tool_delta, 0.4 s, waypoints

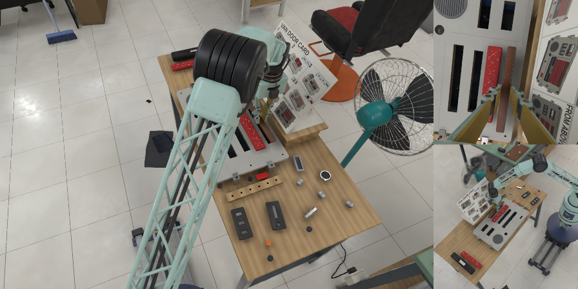R 200 929 791, -1 100 -2, 93 1 37, 25. Base. Camera 1036, 0 82 57, 100 0 0

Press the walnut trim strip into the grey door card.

R500501514498501501488 B500500500
